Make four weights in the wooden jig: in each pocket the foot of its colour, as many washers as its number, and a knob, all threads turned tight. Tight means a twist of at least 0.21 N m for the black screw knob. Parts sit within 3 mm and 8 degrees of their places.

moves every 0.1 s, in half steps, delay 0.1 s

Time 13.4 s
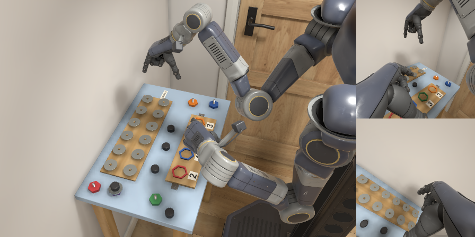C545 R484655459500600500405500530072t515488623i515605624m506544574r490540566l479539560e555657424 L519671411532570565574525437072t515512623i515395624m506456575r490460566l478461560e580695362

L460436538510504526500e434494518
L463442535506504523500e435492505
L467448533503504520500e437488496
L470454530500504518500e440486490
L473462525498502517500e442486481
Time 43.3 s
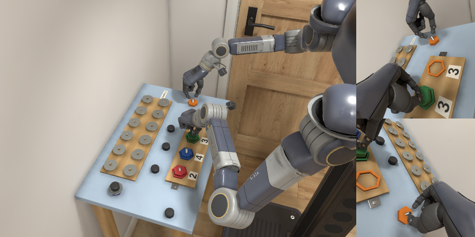C545 R513719503500600500404500471007t515531625i515562625m507543574r490540566l479539559e615664520 L512718451497600504554505416000t515464624i517446625m507455563r490458556l478459551e532678349

R503510497500502500500 L500508498
R502510500 L501506498
R501512498 L501504498
R503510497 L501504498
hold
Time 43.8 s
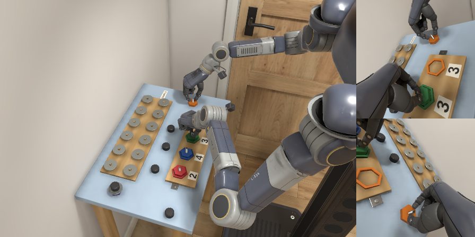C545 R514723503500600500404500471007t515531625i515562625m507543574r490540566l479539559e615664520 L511720451497600504554505416000t515464624i517446625m507455563r490458556l478459551e533679349

Lt503489497i501509497r500499499l500499500
hold
hold
R500498498t500505500i500496500 Lt501495498i501505498
Lt500501500i501500500r500501500l500501500
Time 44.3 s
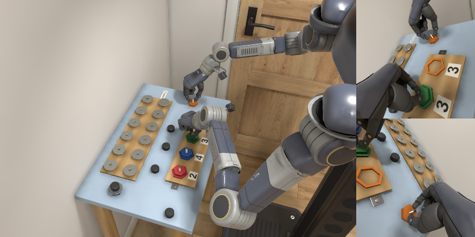C545 R514723503500600500404500471006t515531625i515562625m507543574r490540566l479539559e615665519 L512721451497600504554505416000t515463624i516446626m507455563r490457556l478458551e534679349

R500498500t500505500i500496500 Lt500502500i500499500
Rt500505500i500496500 Lt500503500i500497500
Rt500505500i500496500 Lt500504500i499496500
R501498498t500505500i501495500 Lt500505500i499494500m500500502r500501502l501500501
Rt501504499i501497499 Lt500502500m500500504r500501503l501502503
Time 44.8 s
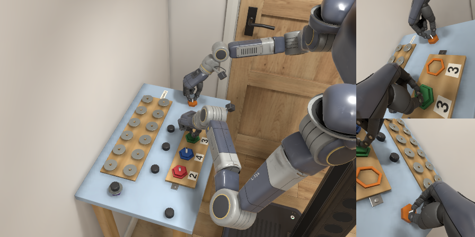C545 R514723503500600500404500471000t515537625i516557626m507543574r490540566l479539559e615665519 L511721451497600504554505416004t515467624i516442626m507455563r490458556l478459551e534679349

Rt501508497i501493497m500500498r500500498l500500498 Lm500501504r500501507l501502505
Rt501510496i501490496m500500497r500500497 Lm500501507l500501503
Rl501500497 Lm500500504l500500502
R501492498t501511496i502489496m500500497r500500497 L501492498m499499504r500500502l500500502
R501480498m500500497r500500497l501501498 L503480497m499500502r500500502
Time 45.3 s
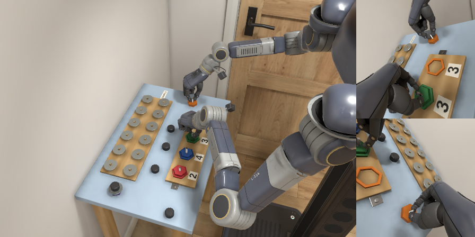C545 R514723503500600500404500471000t515539624i516556625m507543572r490540564l479539557e615665519 L511721451497600504554505416007t515469624i516438626m507456570r490460563l478461556e534679349

R503468493m500500497l500500498 L503474497m500500502r500500502
R503460487i502489497m500500497r500500497l500500498 L501472496m500500502r500500502l501500502
R505456470500502502500 L497466488m500500502e483486496
R508456449m500500497r500501497l500501498 L496454482
R511464423500504502500e496502499 L494460475l500500501
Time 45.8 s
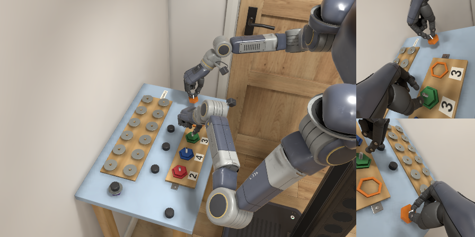C545 R514714499499600500404499472000t515539624i516556626m507543567r490540560l479540554e615663521 L511713450497600504554505416007t515469624i516438626m506456573r490460566l479461559e531677348

R514476402i501489496m500500497r500501498l500501498 L491478469
R515500398498502500500 L493496469
R514530412499502502500m500501498r500501498l500501498 L494506473
R511540434499502502500 L495508479
R507530459 L499506486
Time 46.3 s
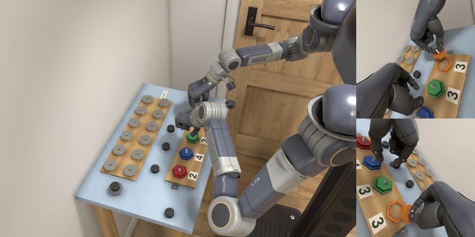C545 R517714475498600499403498475000t515539624i516556626m507544564r490541557l478541551e614669516 L509709443497600504554505416007t515469624i516438626m506456574r490460566l479461559e532676343

R503516479500502500500m500501499r499501499 L501504494
hold
hold
R502498500
hold
R504500499499492502500
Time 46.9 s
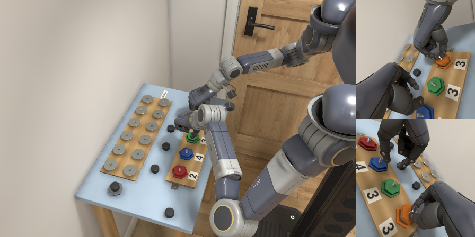C545 R518717471498600499403498476000t515539624i516556626m507545563r490542556l478542551e614673512 L509710442497600504554505416007t515469624i516438626m506456574r490460566l479461559e533677341

R504504501497480507500
R505506503497480507500
R502506501499490502500
R501508498500496500500
R501508496
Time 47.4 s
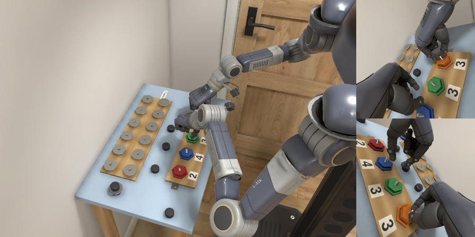C545 R518719471494600497407494465000t515539624i516556626m507545563r490542556l478542551e616670515 L509710442497600504554505416007t515469624i516438626m506456574r490460566l479461559e533677341

R501506498
R502504500
R502504500
hold
hold
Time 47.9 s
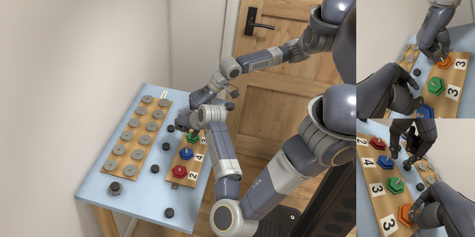C545 R518720471494600497407494464000t515539624i516556626m507545563r490542556l478542551e616670515 L509710442497600504554505416007t515469624i516438626m506456574r490460566l479461559e533677341

Rt500508498i501492497r500501500
Rt500503499i500497499
Rt500499500i500501500r500499500
Rt500498500i500502500r500499500
Rt500497500i499504500
Rt500496500i499504500
Rt500495500i499505500m500498503r500500503l500499504
Rm500499504r500499503l500499503
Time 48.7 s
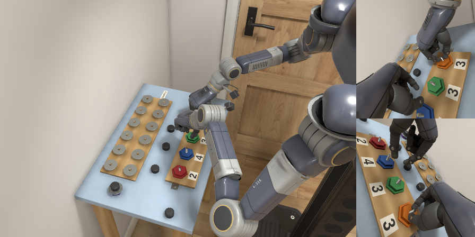C545 R518721471495600497407494464003t515535625i516559626m507545563r490542556l478542551e616670515 L508710442497600504554505416007t515469624i516438626m506456574r490460566l479461559e533677341

Rt500498500i500502500m499500506r500499507l501498506
Rm499500504l500500503
R501496498m500498505r500500503l500500503
R501486498m500498504r500500502l500500502
R502472500m500500505r500500502
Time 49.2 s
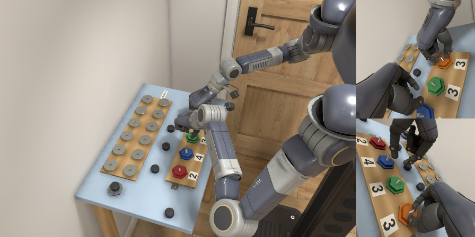C545 R518721471495600497407494464007t515531625i516563626m506544569r490540563l478540557e616670515 L509710442497600504554505416007t515469624i516438626m506456574r490460566l479461559e533677341

R502452500m500500502
R501438498m500501502r500500502l501500501e486478520
R501456498e489482515
Re495494505
Rl500499501
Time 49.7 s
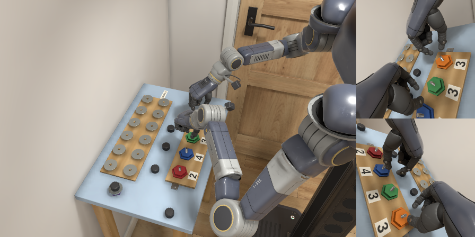C545 R518709471495600497407494464007t515531625i516563626m506543574r490540566l479540559e614666518 L509710442497600504554505416007t515469624i516438626m506456574r490460566l479461559e533677341

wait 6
Lt500501500i500497500m500500501
R502498500 Lt499510502i500487502m500499510
Lt499525503i500472502m499490532
Lt500537500i504464499m498462547
Lt501534497i507471497m498442540
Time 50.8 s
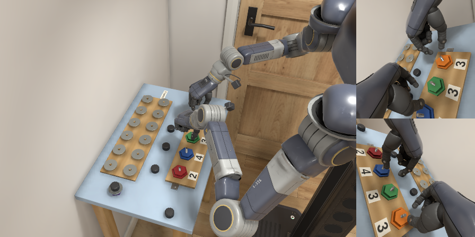C545 R518709471495600497407494464007t515531625i516563626m506543574r490540566l479539560e614666518 L509710442497600504554505416023t514478626i516425628m506456586r490460566l479461559e533677341

Li507482496m501455521
Li505492498m502472503
Lm502488499
Lm501492499
Rt500499500i500502500m500500501
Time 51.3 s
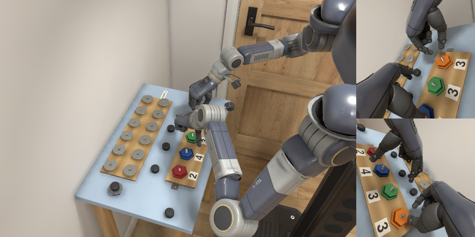C545 R518709471495600497407494464007t515531625i516563626m506543574r490540566l479539560e614666518 L509710442497600504554505416096t515512623i524394624m506398625r490460566l479461559e533677341

Rt500490502i500512502m499501512
Rt500475502i500527502m498513534
Rt500463499i504534500m498542547
Rt500466497i507530497m500554539
Ri506518496m502550518
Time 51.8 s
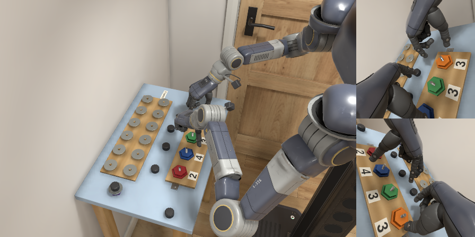C545 R518709471495600497407494464046t515510627i516588628m505555607r490540566l479539560e614666518 L509710442497600504554505416096t515512623i524394624m506394625r490460566l479461559e533677341

Ri505508498m502528503
Rm501513499
Ri502503499
hold
hold
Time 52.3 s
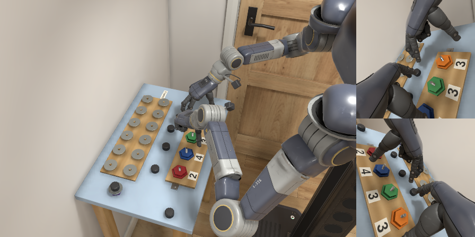C545 R518709471495600497407494464096t515488623i524605625m506606625r490540566l479539560e614666518 L509710442497600504554505416096t515512623i524394624m506394625r490460566l479461559e533677341

R497500503500502500500t500512502i500492501m500492500 L496500499500498500500t500492501i500508501m500509500
R490504509t500516502i500488501m500488500 L488502501498496500500t500489501i500512501m500512500
R476508518501504498500t500515501i500490500m500488500 L472506503498496499500t500485501i500513500m500512500
R460510532501504498500t500509500m500488500 L454510505500494498500t500488500i500511500m500512500
R445512544501504498500t500508499i500494499m500488500 L434508509500494498500t500488500i500512500m500512500e471478515
R434510553501504498500t500504500i500490500m500488500 L422506510500494500500t500494500i500511500m500512500e463470519
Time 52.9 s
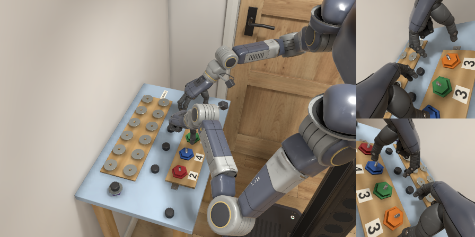C545 R513711476496600498406495467073t515505625i524592626m506593625r490540566l479539560e610666519 L502712443498600502557503418074t515497624i524409625m506408625r490460566l479461559e531676343

R429506558501506498500t500505500i500489500m500495500 L418502511500494500500t500494500i500505500m500505500
R429500558502506500500t500504500i500497500m500495500 L420500511500494498500t500495500i500503500m500504500
R431502557502504500500t500503500i500497500e439476504 L420504511500494498500t500495500m500501500
R433508555502504500500t500503500e438476500 L422512510500494500500t500498500m500502500
R440522549502506500500i500497500e444488491 L430524508500494500500t500498500i500502500m500502500
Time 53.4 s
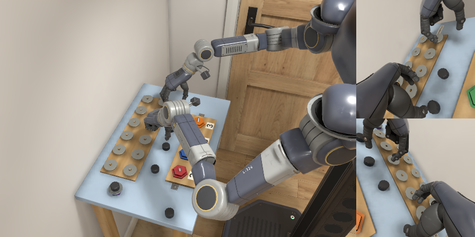C545 R493713492499600499404498471055t515512625i524582626m506581625r490540566l479539560e594660521 L480713446500600501562501421053t515487624i524419625m506419625r490460566l479461559e521668350

R452536540i500499500e453498484 L444534507500496500500t499500500i500501500m500501500
R469530526502504500500t500503499i500498499m500498499e466502486 L464528504500496500500
R484518512t500500499i500500499m501500500 L482516500500496500500
R495506503500502500500m500501500 L493504497
R502500500t500499500i500501500m500501500
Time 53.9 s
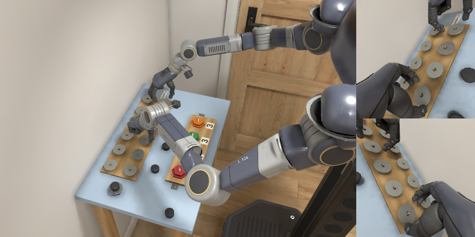C545 R481720502500600500403500474049t515515624i524579625m506579625r490540566l479539560e583659518 L466720448501600500565500424051t515486624i524420625m506420625r490460566l479461559e518665357

hold
hold
R505498495 L501506498
R506500492 L501514498
R507514494 L503516497
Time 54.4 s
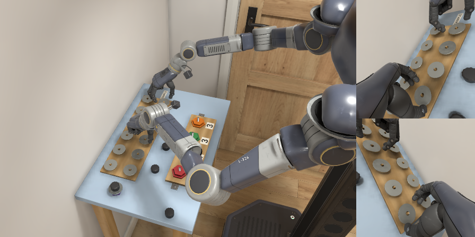C545 R482720501500600500403500475051t515514624i524580625m506580625r490540566l479539560e583659518 L466721448500600500565500424051t515486624i524420625m506420625r490460566l479461559e518665358

R503524497 L503516497
R501522498 L501514498
R501514498 L500512498
R502508500 L502506500
hold
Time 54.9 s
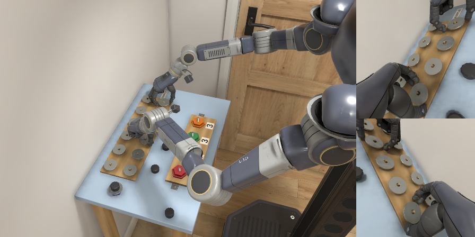C545 R482725501500600500403500475051t515514624i524580625m506580625r490540566l479539560e583661516 L466725448500600500565500424051t515486624i524420625m506420625r490460566l479461559e519666358

hold
R501498498
Rt500504500i500496500m500496500 Lt500496500i500504500m500504500
Rt500505500i500495500 Lt500495500i500505500m500505500
R503498497m500496500 Li500505500
Rt500504500i500496500m500496500 Lt500496500i500505500m500505500
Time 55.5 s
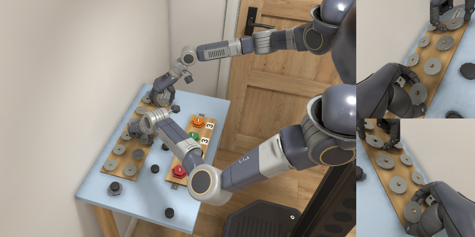C545 R482726501500600500403500475045t515517624i524576625m506577625r490540566l479539560e583661516 L466726448500600500565500424045t515484624i524424626m506424625r490460566l479461559e519666358

Rt500499500i500501500m500496500 Lt501497500i500501500m500501500
Rt500502500i500499500m500499500 Lt501493499i500503499m500502499r500500498l500500498
Rt501507500i500497500m500498500r500500498l500501498 Lt501491499m500502499r500500497l501500497
Rt501510499r500500497l501500497 Lt501490498i499505499m500504499
R501496498t501510499i500496500m500497500l501501497 L501496498t500491499r500500497l501499497
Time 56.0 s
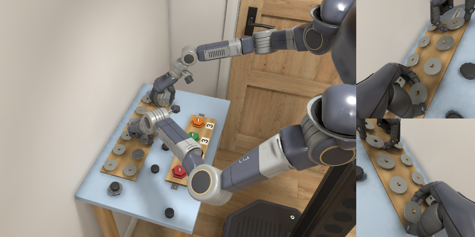C545 R482726501500600500403500475043t515517624i524575625m506575625r490540565l478539559e583661516 L466726448500600500565500424043t515482624i524425625m506425625r490460564l479461557e519666358

R501484498i499495499m500495499r500500497l501501497 L501486498r500500497
R501470498t500509499i499494499r500500497 L501472498l500500498
R507460494l500500498 L507460496r500500497l500500498
R514456489r500500497l500500498e508480515 L515456492e490486486
R526456479 L529456485r500499497l500499498
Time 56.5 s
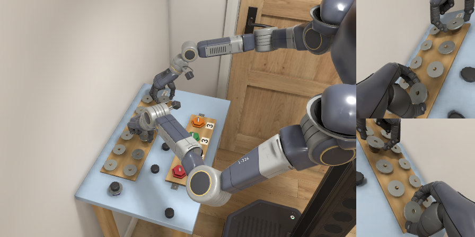C545 R483719500500600499403500475042t515518625i524575625m506575625r490540561l479540555e584660518 L467719447500600500565500424042t515482624i524425625m506425625r491460560l479460554e519665357

R541458466r500501497l500501498 L544458479
R556474452 L563474473498502500500
R567490445 L575490468r499499498l500499499
R572498440r500501498l500501498e548518501 L579498467
R572500440e545516498 L578500465e536528461
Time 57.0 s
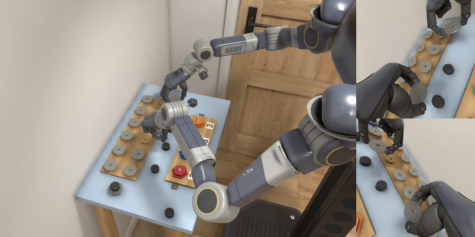C545 R497712489500600500403500475042t515518625i524575625m506575625r490541558l478541552e595660521 L482712441499600500565500424042t515482624i524425625m506425625r490459557l479459552e522668347

R570500440e543520492 L578500465e538526462
R569500443r499501499e542524488 L577500467500502498500r500498499e541526466
R560508449e538524485 L567506472e541524472
R550518457e531522484 L554512477e538520479
R532518472 L536514485e527514485
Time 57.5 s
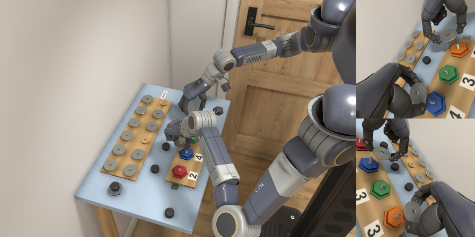C545 R514714474500600500403500475042t515518625i524575625m506575625r490542556l478542551e608666519 L501713433500600500564500423042t515482624i524425625m506425625r490457556l478458551e534676337

R519514483 L520512491
R508508492 L509506496500502500500
R503502497
hold
hold
hold
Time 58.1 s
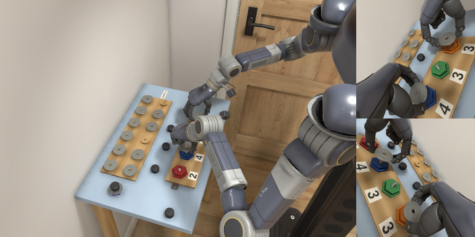C545 R518717471500600500403500475042t515518625i524575625m506575625r490542556l478542551e612669516 L505716431500600500563500423042t515482624i524425625m506425625r490457556l478458551e539679335

R502504500 L503504497
R502510500 L503510497
R502520500 L501524498
R502528500 L501534498
R502526500 L501528498
R502516500 L502518500
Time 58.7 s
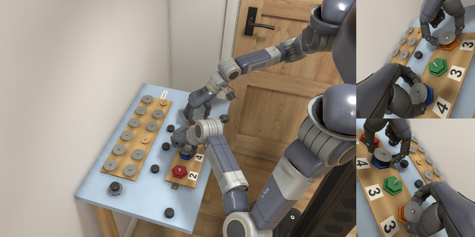C545 R518721471500600500403500475042t515518625i524575625m506575625r490542556l478542551e612670515 L505721431500600500563500423042t515482624i524425625m506425625r490457556l478458551e541680335

R502506500 L502510500
hold
Rt502510499r500501500
hold
Rt501507499i500496500m500497499 Lt500493499i500504500m500503499
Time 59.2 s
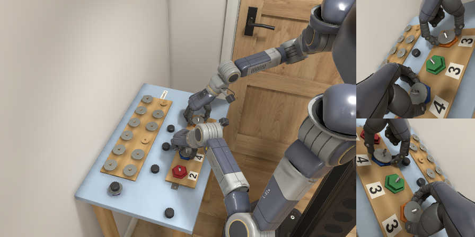C545 R518723471500600500403500475042t515518625i524575625m506575625r490542556l478542551e613671515 L506723431500600500563500423042t515482624i524425625m506425625r490457556l478458551e542681335

Rt500502500i500499500m500499500r500499500 Lt500498500i500501500m500501500
Rt499499500i500501500m500501500r500499500 Lt500501500i500499500m500499500
Rt499498500i500502500m500502500 Lt500502500i500498500m500498500
Rt499497500i500503500m500504500 Lt500503500i500496500m500496500
Rt500496500i500504500m500504500 Lt500503500
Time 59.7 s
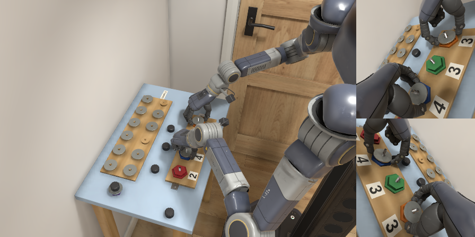C545 R518723471500600500403500475045t515516625i524576625m506576625r490542556l478542551e613671515 L506723431500600500563500423045t515484625i524423625m506424625r490457556l478458551e542681335

Ri500503500r500500501l500499501 Lr500501501l500501501
Rt500498500r500499502 Lr500501502l500501504
R501498498r500499506l501498505 L501496498m500499500r500502506l500501503
R501486498r500499505l501499504 L501486498r500501504l501502504
R500472498t500501500l501499506 L500472498r500502506l501502503
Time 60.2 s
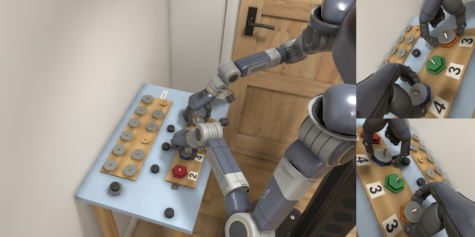C545 R518723471500600500403500475052t515513625i524580625m506580625r490541558l478541552e613671515 L506723431500600500563500423051t514487625i524420625m506421625r490458558l478460554e542681335

R496462499r500500502 L496462499r500501505l501501503
R487460497r500500502l500499504 L488460501e472484503
R468464495r500500502l500500502 L471466499500498500500l500500502e466478504
R449472492r500500502l500500501 L452474497r500500501
R430486490r500500502 L434486497r500500501l500500502
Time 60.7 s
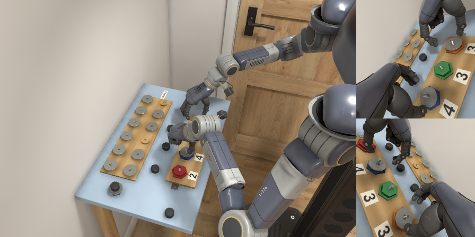C545 R514714471500600500403500475052t515513625i524580625m506580625r490541564l478539559e607668517 L502714431500600500564500423051t514487625i524420625m506420625r490460565l479461558e537677335

R415496489e413484496 L421494498
R411498488e409480491 L415498498
R411498488e412480484 L413500498
R411504488e416480477 L415504498500498502500
R413510488e421480469 L419512497
